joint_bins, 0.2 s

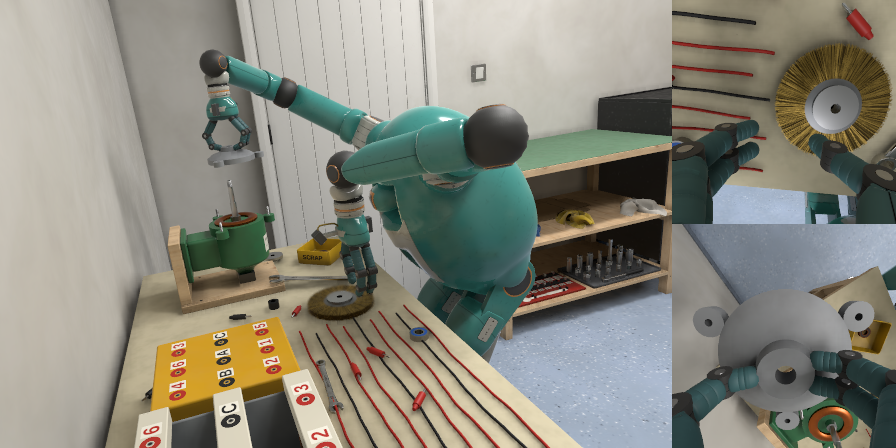R joints 143 73 -85 85 116 -108 -105, 512 -239 1109, 0 -1 -100, -88 48 0, 38, tips 0 -28 130, 12 28 131, -12 27 131. L joints 119 106 -91 144 -80 77 -23, 330 292 871, 0 -1 -100, 9 -100 1, 46, tips 0 32 145, 12 -31 146, -12 -31 147. Torso joints 376. Base. Camera 578 1176 1282, -23 -93 -29, -96 27 -12

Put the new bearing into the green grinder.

128 128 128 128 128 128 128 48 128 128 128 128 128 128 128 128 128 116 169 126 126 126 126 84 93 128 128 128 128 128 128 128 128 128 128 128 128 128
